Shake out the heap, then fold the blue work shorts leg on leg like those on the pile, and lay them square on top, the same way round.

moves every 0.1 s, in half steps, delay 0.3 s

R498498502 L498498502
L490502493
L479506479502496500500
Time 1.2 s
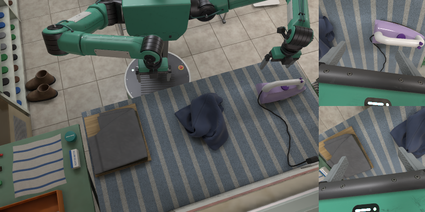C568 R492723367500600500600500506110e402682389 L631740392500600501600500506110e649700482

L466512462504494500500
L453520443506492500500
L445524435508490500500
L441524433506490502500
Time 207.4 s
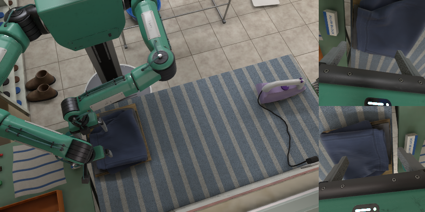C568 R435753290503600505404505471110e349675319 L426753318509598485596496529110e507687368

R533486514500500500500 L533486514
R522490509 L522490509
R510494505 L510494505
hold
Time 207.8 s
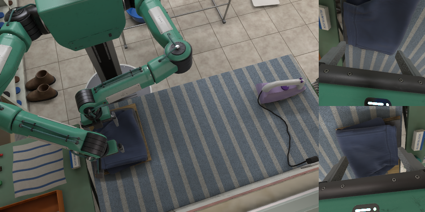C568 R446748293502600504404503471110e359672319 L438747321507599485596497529110e517683373

hold
hold
hold
hold
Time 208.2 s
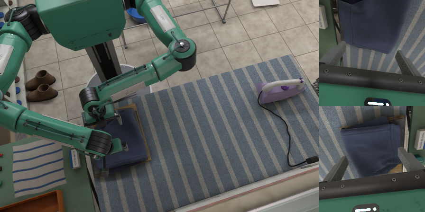C568 R448747294502600505404503471110e360672319 L440747322508599485596497529110e518683373

R506500504500506500484 L503502512500508500484
R512504505498514502500 L507506522502516500500
R516508505498524502500 L509510528504522502500
R518508505498530502500 L508510532504528502500
R520510503496534502500 L510510537504532502500
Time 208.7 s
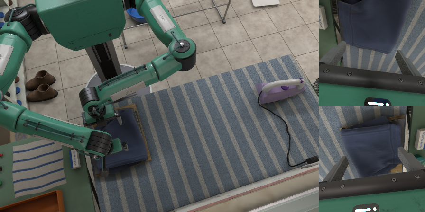C568 R449747294502600504403503476094e361672319 L440747324507599485597497523094e520684374

R522512505496534502500e530498504 L510510539506534502500
R520512505498534502500 L512512539506534502500
R520510505498532502468 L512514537504532502468
R522514507498532502500 L514516533504532500500
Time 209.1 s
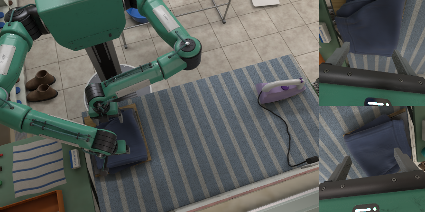C568 R453750294501600502400501496094e366672320 L442750330502599487600498504094e525686377

R522516509498532502500 L514516531504534500500
R522518509498532500500 L517518527504534500500e517506513
R521522511498534500500e530510504 L519522523504532498500
R521524515498534500500e532510504 L519522521502532498500
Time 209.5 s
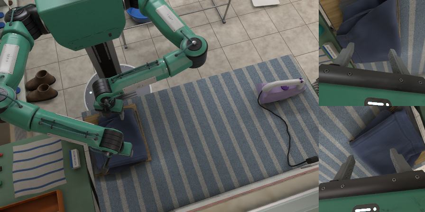C568 R458753295500600501402500521062e372673320 L445753337499600491598499479062e531689381

R523522515500532500500e532514504 L521524521502532498500
R523524515500532500500e532518504 L521526521502532498500
R521524513500534500500e528514505 L521524519502534498500
R521524515500532500500 L519522517502534498500
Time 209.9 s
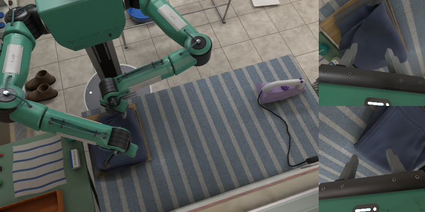C568 R463759298500600500412500548062e377675321 L450759342497600494588499452062e535690384

R521524515500532500500 L519524517502534498500
R517522515498534500500 L519524517502532498500
R513522517498534498500 L517524515502532498500
R513522519500532498500e520510505 L513522511502532498500
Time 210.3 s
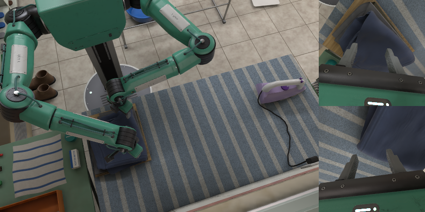C568 R468764300499600500425499566062e383677322 L454764345497600496575499434062e539693387

R511522521500532500500 L512522509502532496500
R509520520500534500500 L514522507500534496500
R507522520500534500500 L512522507500534498500
R505524518500532500500 L510526507502532498500
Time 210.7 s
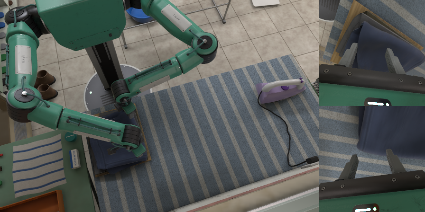C568 R471769303500600500444500583062e387679323 L458769348498600498556500417062e541696388

R505528516500528500500 L508528504502528498500
R501532510500518500500e516520503 L506532502500518498500
R500534508e514522503 L504534502
R500522506e510516503 L500524504
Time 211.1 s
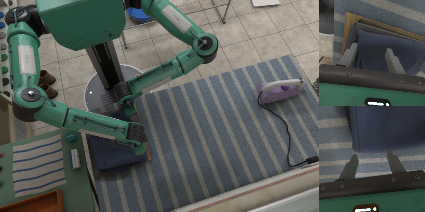C568 R473775307500600500466500594062e390681323 L460775349499600500534500406062e542698389

hold
hold
hold
hold
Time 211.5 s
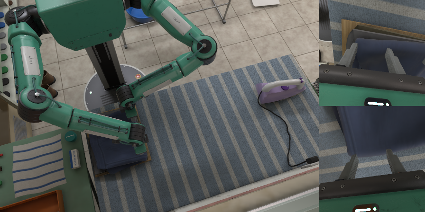C568 R474780308499600500471500596062e392683324 L461781349500600500529500404062e542701389

hold
R496500500 L498498500
R494500500 L496498498
hold
hold
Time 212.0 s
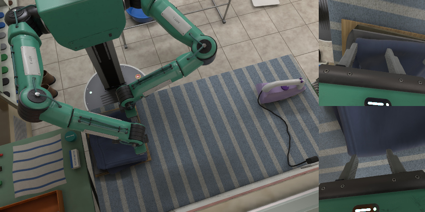C568 R473781308499600500471500596062e391683324 L461781349500600500529500404062e542701389

hold
R500508502498500498500 L496508498
R500518500 L492516492
R498524500 L492522492
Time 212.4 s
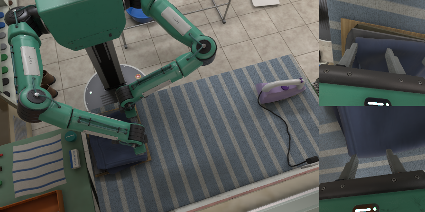C568 R473781308499600500471500596062e391683323 L461781349500600500529500404062e541701389

R498524500 L494524496e488510491
R498522502 L496524500
R498518502 L498520500
R498514502 L500516502
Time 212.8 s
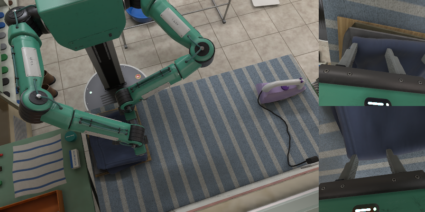C568 R473786308500600500471500596062e392687323 L460785347500600500529500404062e539703388

R498512502 L500510502
L498504500
L498502500
L498500502
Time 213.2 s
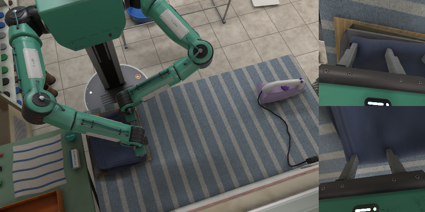C568 R473789308500600500471500596062e392689323 L460789347500600500529500404062e539705387

hold
hold
hold
R500500502
R500502502 L500502502
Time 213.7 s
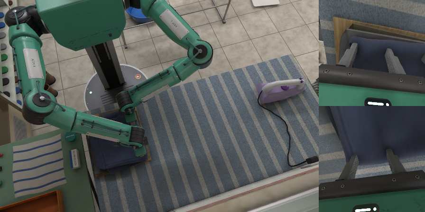C568 R473789308500600500471500596062e392690323 L460790347500600500529500404062e539705387

R498504502 L500504502
L498506502
R498502502 L498506502
R498502502 L498504502
L498504500
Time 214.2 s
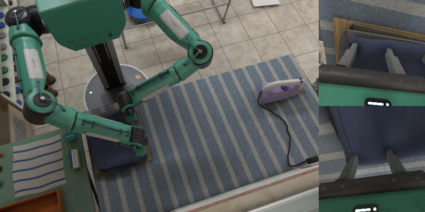C568 R473790308500600500471500596062e392690324 L460791347500600500529500404062e539706387

R498502500 L498504500
R498504500
L500502502
L500504502
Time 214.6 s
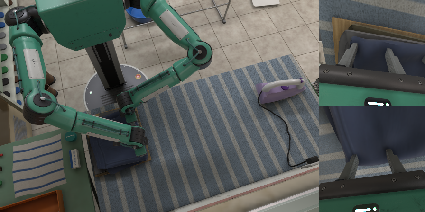C568 R473791308500600500471500596062e392690324 L460792347500600500529500404062e538706387

R498504502
L498502500
hold
L498502502
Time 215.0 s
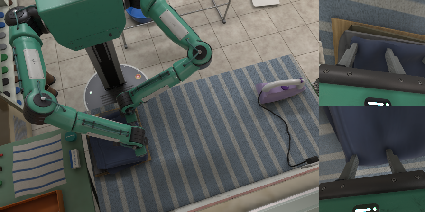C568 R473791308500600500471500596062e392691324 L460792347500600500529500404062e538707387

hold
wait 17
R500480500 L498480502
R500458500500500500540 L498458502
R500440500500500500540 L498442502
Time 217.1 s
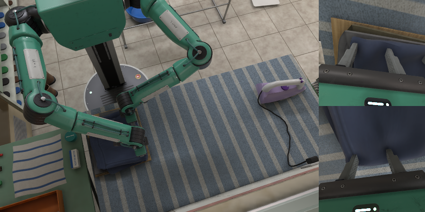C568 R473791308500600500471500596062e392691324 L460792347500600500529500404062e538707387

R502432500502500500540e498464502 L498432504502500500540
R508426496500500500521 L500424504502500500540
R514422495 L500422502500500500538e506454502
R518422495 L500420502
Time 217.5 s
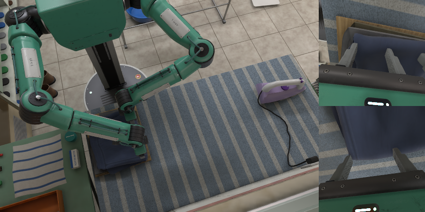C568 R474780307500600500471500596107e391684323 L460781347500600500529500404072e540701388

R518422493 L500420504
R518424491 L500422504
R518422491e515474511 L500422504
R516424491e517472513 L500422504
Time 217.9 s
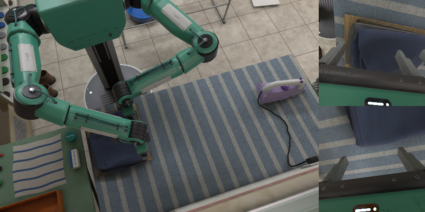C568 R477763306500600500471500596110e391676325 L460764347500600500529500404110e542691389

R518422491e519476513 L502420504
R518426493e519480513 L500422504
R516430493e521482513 L500430504
R512440493e519486513 L500440504
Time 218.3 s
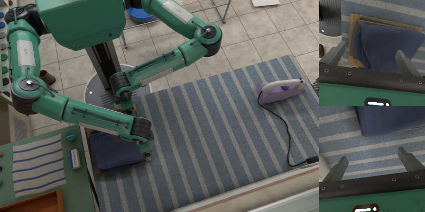C568 R482747303500600500470500596110e394669327 L461747348500600500529500404110e543683391

R510450495 L500448502
R504472498 L498470502
hold
R498498502
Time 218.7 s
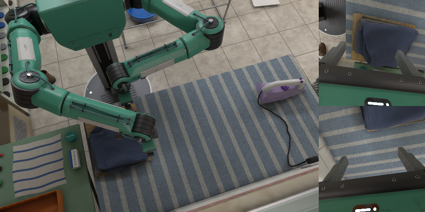C568 R486733302500600500470500596110e397665330 L461733348500600500529500404110e543676392

hold
hold
hold
hold
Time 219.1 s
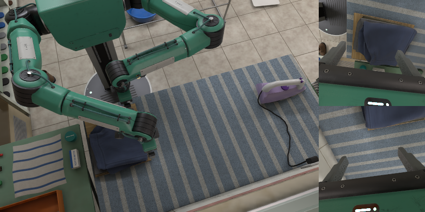C568 R486733302500600500470500596110e397664330 L461733348500600500529500404110e543675392

hold
L498500502
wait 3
R476510505502502498500
R453522510502502496500
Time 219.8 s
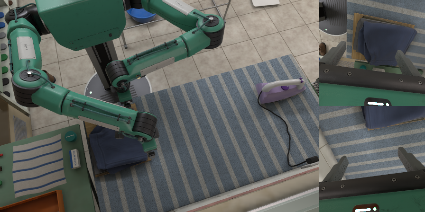C568 R486733302500600500470500596110e397664330 L461733348500600500529500404110e543675392

R437528511502502492500
R429530510503504490500e419500474
R421534512503504488500e413500475 L496498502
R419538514503504488500e409510477
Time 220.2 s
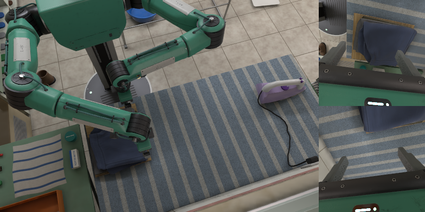C568 R476738303504600501472500596110e387664326 L461733348500600500529500404110e543675392

R417540516505504490500e409516481
R417540516505504490500e411516487
R419538516505502490500e412518491
R421536518505504490500e412522495
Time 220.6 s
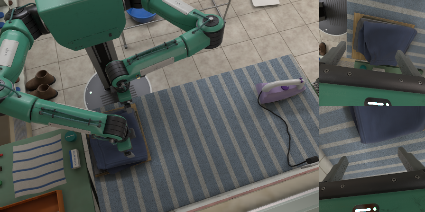C568 R459747306512599503475500597110e366665321 L461733348500600500529500404110e543675392

R421536522503506488500e410522499
R423534526503508486500e408522505
R424532532503512482500e405524511
R428532536503514480500e405526517
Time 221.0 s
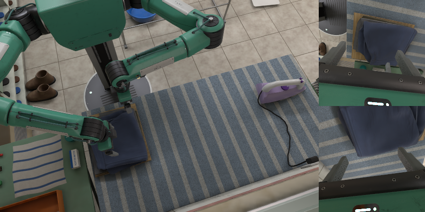C568 R441755309521598505479500598110e346668321 L461733348500600500529500404110e543675392

R430530540501516480500
R428530542501516480500
R428530544503516480500e396548537
R430530544503516480500e389564546
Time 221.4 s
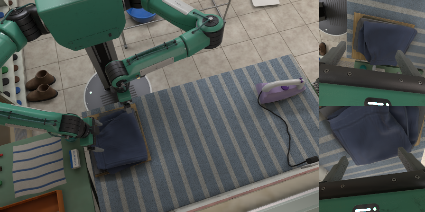C568 R428761316534594503488501599110e324672325 L460733348500600500529500404110e543675392

R432532543503516480500e397558553
R434532543501518478500
R442532543499520478500e408556567
R446536545497522478500e416562574 Le498504498
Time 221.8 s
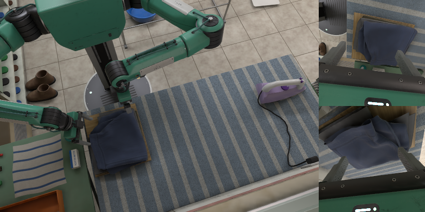C568 R412768325548587500501500600110e300684335 L460733348500600500529500404110e543675392

R450534543495524478500
R456534542495522478500
R460532540495522478500
R462530538495522478500
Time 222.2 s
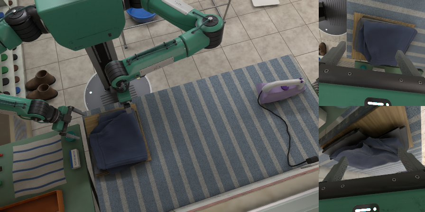C568 R400776333562578489517500599110e282695351 L460733348500600500529500404110e543675392

R466524532495518482500
R470522531497512488500
R483514519498508494500
hold
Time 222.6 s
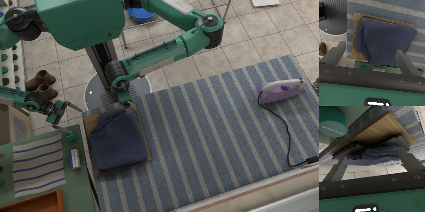C568 R391783341570567476533500595110e271702366 L460733348500600500529500404110e543675392

R500498502498500500500
hold
hold
hold
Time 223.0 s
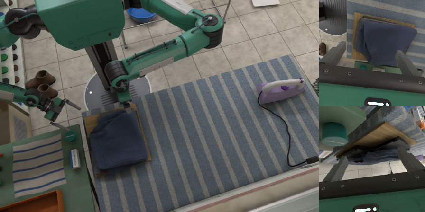C568 R389785343571565473536500593110e270702369 L460733348500600500529500404110e543676392

hold
R504500502
hold
hold
hold
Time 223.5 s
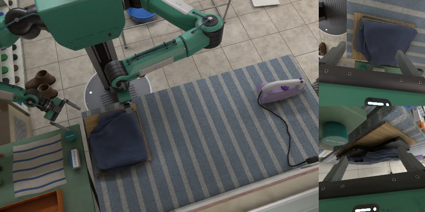C568 R389785343572564473536500593110e270702369 L460733348500600500529500404110e543675392

R502498504 L488516505500500500460
L474534509498500498460e483508481
L463548510496500498460
L457552510494500498460
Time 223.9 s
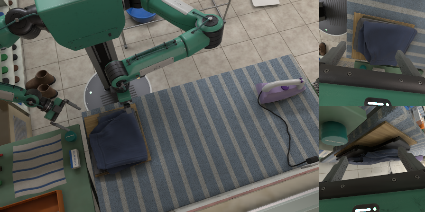C568 R389785343571564473536500593110e270702369 L459734348500600500530500404109e542676391

L453558512496500500475
L451562513496500500500
L451562513494500500500
L451564511494500500500e460528468
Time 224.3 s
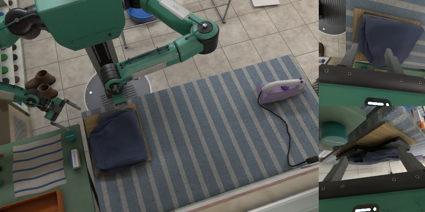C568 R389785343572564473536500593110e270703369 L451744349501600498529497404044e536681385

L451566511494500498500
L453566512494500498500
L459568512
L463570510
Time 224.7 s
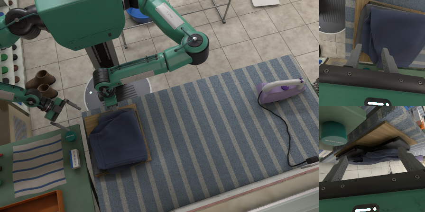C568 R389785343572564473536500593110e270703369 L441759352502600494529494405044e527687378

L472568509
L480566507
L488560505
L494550504
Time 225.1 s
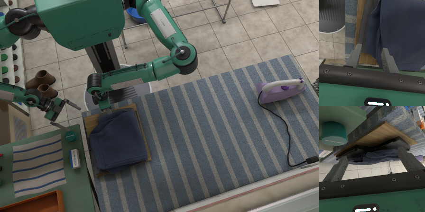C568 R389785343571564473536500593110e270703369 L432774353503600492529492405044e519697373

L498526502
hold
L502498502
hold
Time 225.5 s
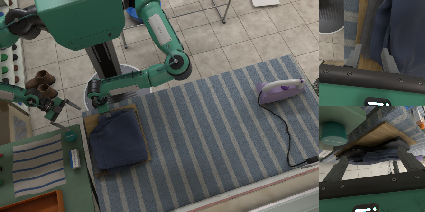C568 R389785343571564473536500593110e270703369 L429786354503600492529492405044e516704372

hold
hold
L502498502
L504498502
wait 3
L500510504e496498498
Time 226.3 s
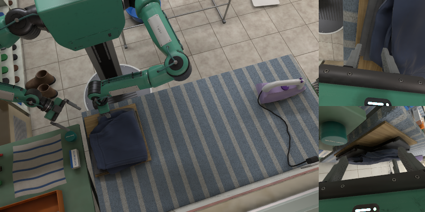C568 R389785343572564473536500593110e270703369 L429786354503600492529492405044e516704373

L498520504498500500500e492508498
L498524504e494518500
L500524504e494516500
L502520502
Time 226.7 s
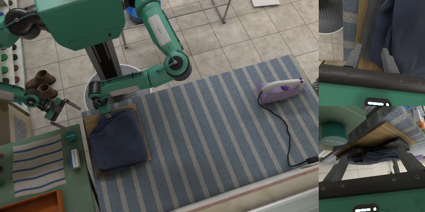C568 R389785343572564473536500593110e270702368 L429789354503600491529491405044e515705372

L500512502
hold
hold
L502498502
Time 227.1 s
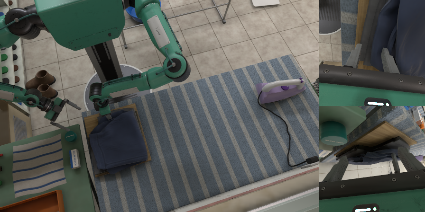C568 R389785343572564473536500593110e270703368 L429793354503600491529491405044e515707372

hold
L502500502
L502502502
L502506502
L500506502
L500506502
L502504502
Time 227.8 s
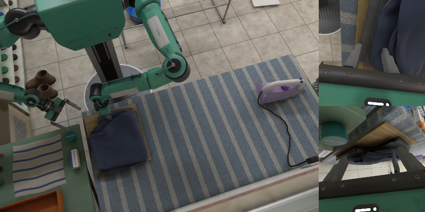C568 R389785343572564473536500593110e270703368 L429794354503600491529491405044e515708372

L502504502
hold
hold
L500502502
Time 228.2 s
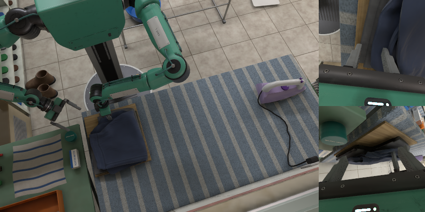C568 R389785343572564473536500593110e270702368 L429795354503600491529491405044e514709372

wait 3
L502502502
L502504502
hold
hold
L502504500500500500495
L502504498
L504504494498500500493
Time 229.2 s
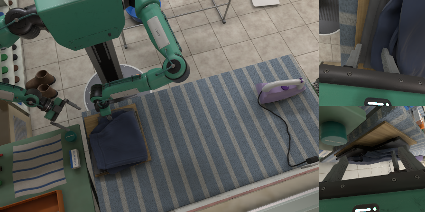C568 R389785343572564473536500593110e270703368 L429796354503600491529491405044e515709372

L504504492
L504504492498500500493
L504504492
L504504494498500500494
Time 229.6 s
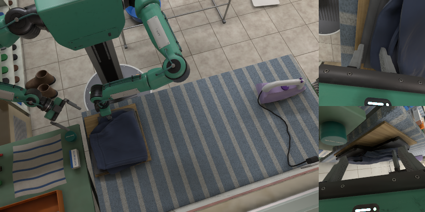C568 R389785343572564473536500593110e270703368 L429796354502600492529492405034e515709373

L504504492
L504504494498500500493
L504504492
L504504494500500500491
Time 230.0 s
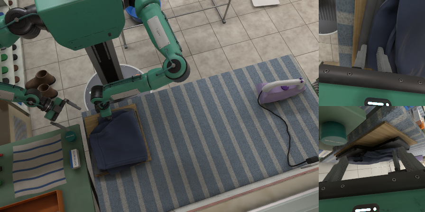C568 R389785343572564473536500593110e270703368 L429796353502600492529491405023e515709373

L504504492
L506504494500500500493
L506504494
L506506494500498500495
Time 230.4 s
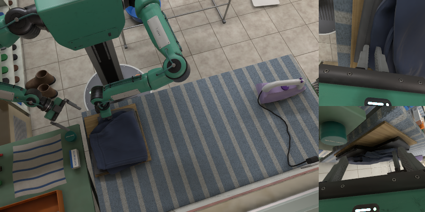C568 R389785343572564473536500593110e270703368 L430795351502600492529491405014e515709373

L504504494498498498495
L504506498500500498500
L504504502
hold
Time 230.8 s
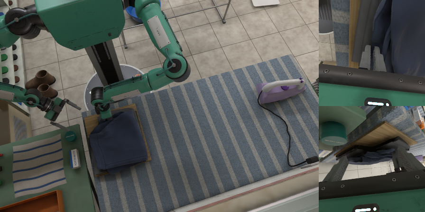C568 R389785343572564473536500593110e270703368 L430795350502600491530491405003e515709373

hold
hold
hold
hold
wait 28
